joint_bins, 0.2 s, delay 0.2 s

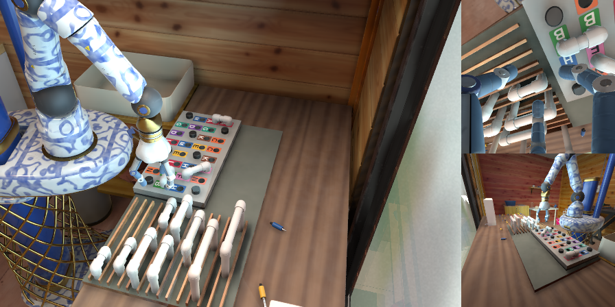R joints 64 16 43 136 -22 34 -22, 338 -130 122, -1 -2 -100, 95 32 -1, 60, tips 0 -38 146, 33 19 147, -33 19 147. Torso joints 548. Base. Camera 540 -948 920, 0 76 -65, 100 0 1

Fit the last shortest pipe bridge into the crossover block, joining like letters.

146 129 115 122 132 129 117 109 128 128 128 128 128 128 128 128 128 128 128 128 128
